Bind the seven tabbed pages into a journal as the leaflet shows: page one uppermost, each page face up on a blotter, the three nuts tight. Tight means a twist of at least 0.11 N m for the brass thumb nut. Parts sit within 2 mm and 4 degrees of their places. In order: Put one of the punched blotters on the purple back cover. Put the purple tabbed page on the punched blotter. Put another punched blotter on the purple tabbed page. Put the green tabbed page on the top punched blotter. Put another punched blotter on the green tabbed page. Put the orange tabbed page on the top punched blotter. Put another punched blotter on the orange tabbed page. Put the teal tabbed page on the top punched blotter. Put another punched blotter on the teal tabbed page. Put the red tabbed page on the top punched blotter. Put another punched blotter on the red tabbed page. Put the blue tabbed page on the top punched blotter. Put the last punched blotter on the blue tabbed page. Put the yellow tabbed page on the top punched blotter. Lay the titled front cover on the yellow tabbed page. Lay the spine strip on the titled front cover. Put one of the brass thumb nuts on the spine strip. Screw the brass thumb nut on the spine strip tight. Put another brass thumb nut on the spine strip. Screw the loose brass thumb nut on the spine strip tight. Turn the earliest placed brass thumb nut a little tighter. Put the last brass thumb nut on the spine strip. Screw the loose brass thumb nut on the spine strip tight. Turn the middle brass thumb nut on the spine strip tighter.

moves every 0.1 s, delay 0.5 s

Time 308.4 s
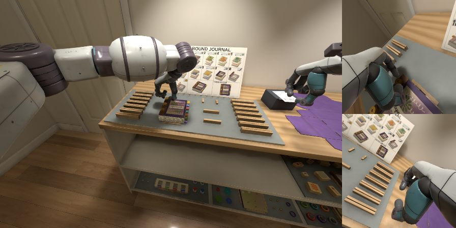C537 R611562350500600500518500598016t524533633i526584636m509554593e664522224 L494591395506600498590493458011t524464633i526420635m509446593e414528333

hold
L501501500500500500500t500496500i500504500
hold
L500500500i500504500
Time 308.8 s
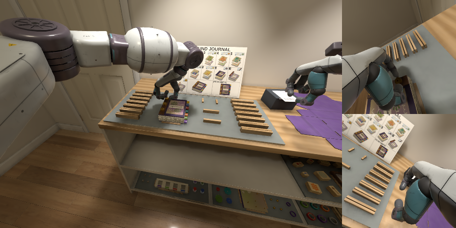C537 R611562350500600500518500598016t524533633i526584636m509554593e664522224 L494591395505600500600495496011t524464633i526420635m509446593e424519334

Lt500502500i500504500
Li500504500
Li500504500
Lt501498499i500501499
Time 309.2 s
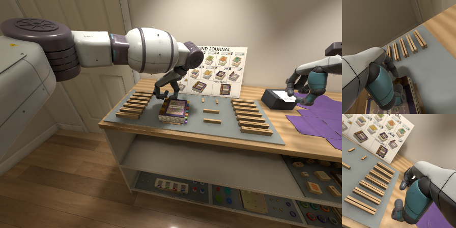C537 R611562350500600500518500598016t524533633i526584636m509554593e664522224 L494591395505600499600495496010t524464633i526421635m509446593e425519334

Lt501495498i501502498m500500497
Lt501492498i501505497m500501496
Lt501494498
L500500501500517500500t501494499i501506498m500500496e489492496
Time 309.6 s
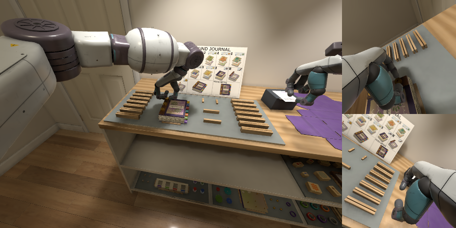C537 R611561350500600500518500598016t524533633i526584636m509554593e664522224 L494591395505600499600495496007t524463633i527426635m509446593e425519334

L499500502500542500500m500500496
L498499502500557500500i501507498m500500496e456486487
L498499502501561500500i501507497m500500496e450488484
L499499503501562499500
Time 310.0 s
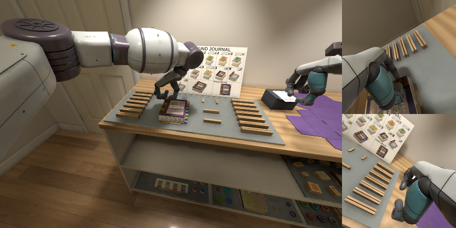C537 R611561350500600500518500598016t524533633i526584636m509554593e664522224 L494591395505600499600495496004t524461632i527426635m509446590e425519334

L500499503500562499500m500500496e444503480
L499499503500557499500
L500499502501551498500e458508482
L500499502500547498500t500494498m500499498e467504484
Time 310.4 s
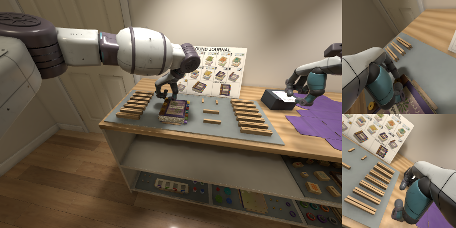C537 R611562350500600500518500598016t524533633i526584636m509554593e664523224 L494592396503600497586495449003t524460633i527427635m509446585e415516332

L500499502500543498500
L501499502500538498500e480510491
L500499502500536498500m500499499
L501499501500535498500
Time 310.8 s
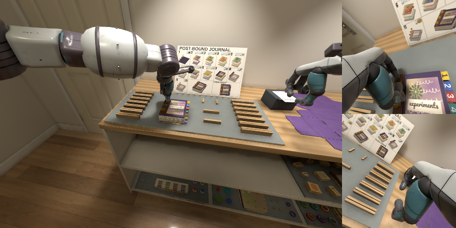C537 R611562350500600500518499598016t524533633i526584636m509554593e664523224 L494591397499600494516495401003t524460633i527427635m509446581e395516324

L500499501500535499500e496517501
L501499501499535499500e501527505
L501499501499535499500e503543507
L501500501499537499500e511554511
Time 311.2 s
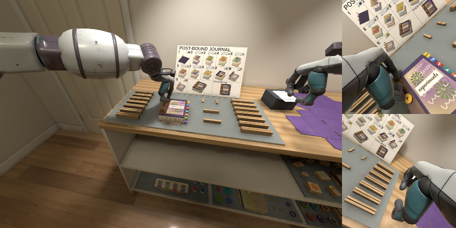C537 R611562350500600500518500598016t524533633i526584636m509554593e664522224 L494591397496600496454495411004t524460633i527427635m509445579e384518319

L501499500499540500500e522555514
L502499500499536500500e527546514
L501499500498521499500
hold
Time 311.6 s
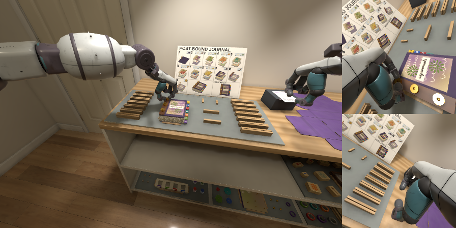C537 R611562350500600500518500598016t524533633i526584636m509554593e664523224 L495591397495600498416495445004t524460633i527427636m509445578e382526319

L500499500499501500500
hold
hold
L500498500t501497499i501504498
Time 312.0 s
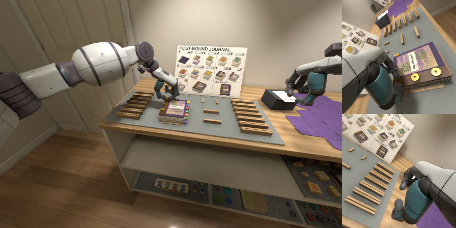C537 R611562350500600500518499598016t524533633i526584636m509554593e664522224 L495591397495600501400495496004t524460633i527427636m509445578e389547324

L500497500500497500500t500499500i500501500
L499496500500483500500t500501500i500499500e487490494
L499495500500468500500e478485489
L498495500500461500500t500501500i500499500e476485487
L498498500500460499500t500502500i500499500e482486490
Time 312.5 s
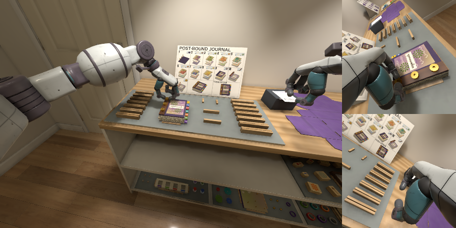C537 R611562350500600500518500598016t524533633i526584636m509554593e664522224 L495591397496600501400496503004t524460633i527427636m509445578e391549325

L499500500501461499500t500504500i499494499m500501506
L500500499501462499500m500502509e492481495
L499500498501461500500t500501500m500502509
L498499498501459500500m500500508
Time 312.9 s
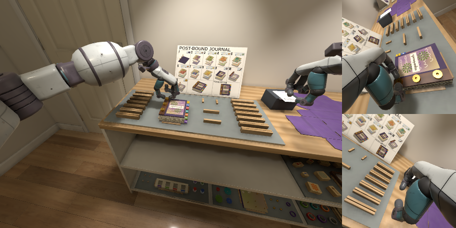C537 R611562350500600500518500598016t524533633i526584636m509554593e664522224 L495590397495600499402495480005t524461633i527426636m509445578e386545323

L499500499501458500500m500499506e509490505
L499500499500456500500
L500501499500453501500e526490514
L501501498500450501500
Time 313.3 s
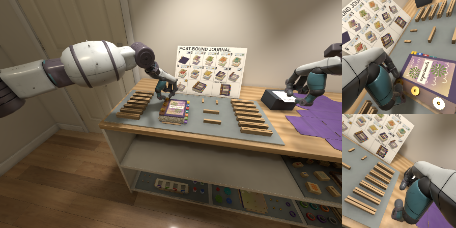C537 R611562350500600500518500598016t524533633i526584636m509554593e664523224 L495590397497600496428495430010t524464633i526421635m509446584e381539320

L501501498500444502500e545494521
L500503498500440502500
L501503498500440502500e555503521
L502505498499441502500e555491517
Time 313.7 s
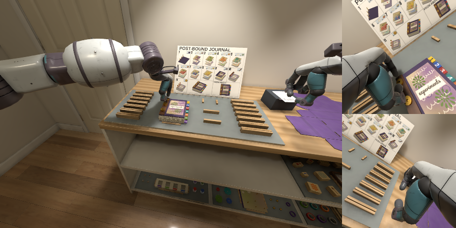C537 R611562350500600500518500598016t524533633i526584636m509554593e664522224 L494589397500600495481495402010t524464633i526420635m509446592e384535321

L502504498498440502500e558469513
L502502498499446503500e552460507
L501499498499467503500e534472503
L500499499
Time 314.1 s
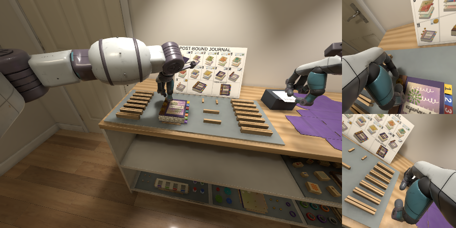C537 R611562350500600500518500598016t524533633i526584636m509554593e664522224 L494590396505600496556494418011t524464633i526420635m509446592e400533329

hold
hold
hold
hold
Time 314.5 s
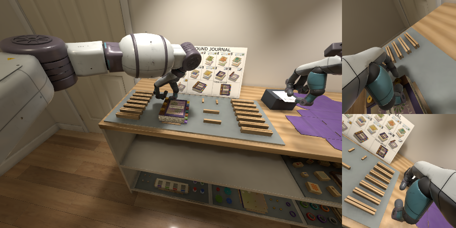C537 R611562350500600500518500598016t524533633i526584636m509554593e664522224 L494592396506600500599494486011t524464633i526420635m509446592e421524334

L501500500
hold
hold
hold
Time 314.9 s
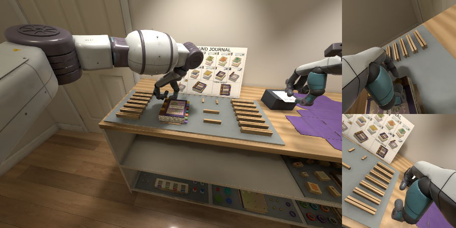C537 R611562350500600500518500598016t524533633i526584636m509554593e664522224 L494591395505600499600495496011t524464633i526420635m509446592e425522334

Lt500497500i500504500
Lt500496500
Li500505500
Lt500502500i500505500
Li500505500
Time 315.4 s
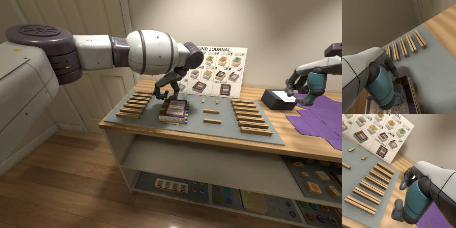C537 R611562350500600500518500598016t524533633i526584636m509554593e664522224 L494591395504600499600496496011t524464633i526420635m509446592e425522334

Lt500501500i500500499
Lt501497499i501502498m500500499
Lt501494498i501504497m500501496
Lt501493498i501505498
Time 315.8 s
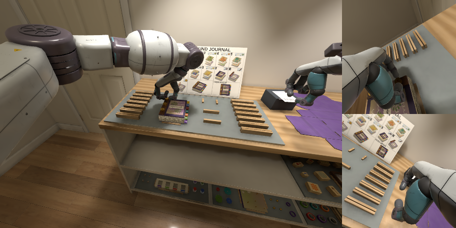C537 R611562350500600500518500598016t524533633i526584636m509554593e664522224 L494591395504600499600496496006t524461633i526424635m509446592e425522335

Lt501494498i501506498m500500496
L500500501500518500500m500500496
L499500502500542500500i501507498m500500496e470489492
L499500502501557499500t500495498m500500496e455486487
L499499502501561499500i501507497m500500496
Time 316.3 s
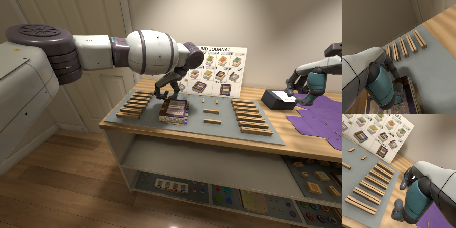C537 R611562350500600500518500598016t524533633i526584636m509554593e664522224 L494591395504600499600495496005t524461633i527426634m509446591e425522334

L500500503500562499500e446497482
L500500503500561499500m500500496
L500499502500557499500e450506480
L501500502501552499500e459502481
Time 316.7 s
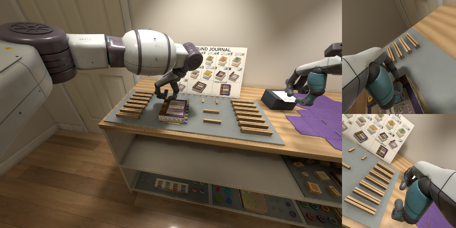C537 R611562350500600500518500598016t524533633i526584636m509554593e664522224 L494592396504600498595496469003t524460632i527426635m509446586e419520333

L501500502500547498500t501494498m500498499e468502484
L501500502500543498500
Re500499499 L501500502500539498500e480511491
L501500502500537498500
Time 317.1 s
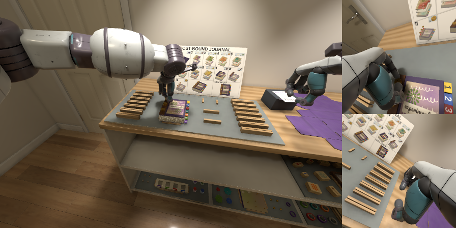C537 R611562350500600501518499598016t524533633i526584636m509554593e664522224 L494591397500600495536495407004t524460632i527427635m509446581e398518326

L501500501499536498500
L501500501499535499500
L501500501499535499500
L501500501499536499500e505536507
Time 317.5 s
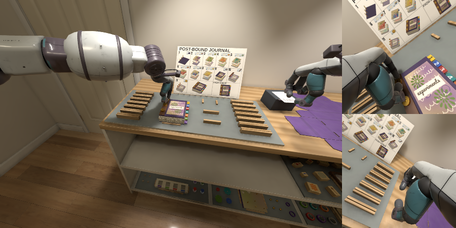C537 R611563350500600501518499598016t524533633i526584636m509554593e664523224 L494592397496600496467495406004t524461633i527427635m509445579e385520320

L501500501499538500500e513551511
L501501500498539500500e523556514
L501501500498534500500e526544513
L501501500498520500500
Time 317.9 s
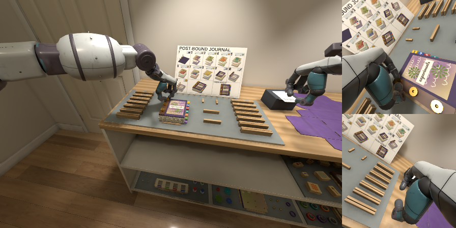C537 R611562350500600501518499598016t524533633i526584636m509554593e664522224 L495591397495600498423495436005t524461633i527427635m509444579e382525319

hold
L500501500499500500500
hold
hold
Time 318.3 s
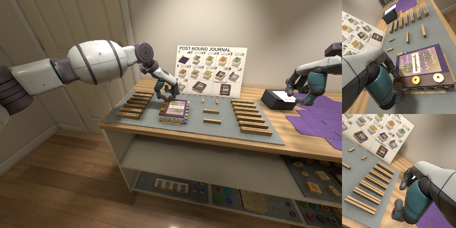C537 R611562350500600501518499598016t524533633i526584636m509554593e664522224 L495591397495600501401495485004t525460633i527427635m509444579e387543323

L500500501t500496499i501504498
L500499501500497500500t500499500i500501500
L499498501500484500500t500501500i500499500e489491495
L498497500500469500500
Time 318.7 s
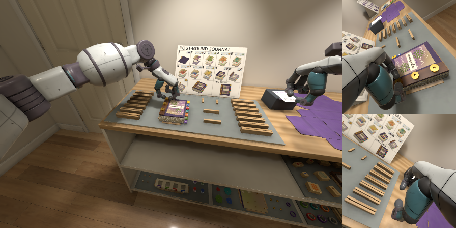C537 R611562350500600500518500598016t524533633i526584636m509554593e664522224 L496591397495600501400495503004t525460633i527427635m509444579e391548325

L498496499500461500500t500502500i500498500
L499497499500460499500t500502500e480485489
L499498500501461499500t500504500i499496500m500500501
L500499499501461499500t500502500i499495500m500501506e490481494
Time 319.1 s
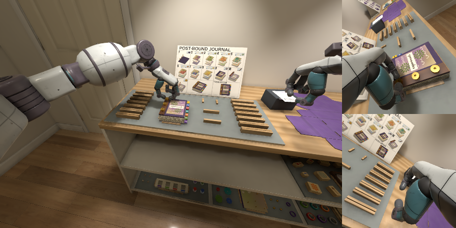C537 R611562350500600500518500598016t524533633i526584636m509554593e664522224 L496590398495600500400495498005t525461633i527427635m509444579e391548325

L500500499501461500500m500502509
L499499499501461500500m500502509e504486502
L500499499501460500500i500499500m500500507
L499499499501457500500m500499505e517489509
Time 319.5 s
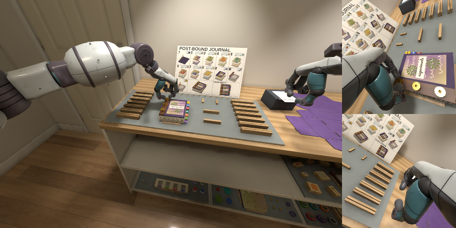C537 R611562350500600500518500598016t524533633i526584636m509554593e664522224 L495590398495600497416494447008t525462633i527425635m509444579e383543321

L500500498501454501500
L501499498500450501500e534490517
L501502498500445501500
L500502498500441502500e552496522
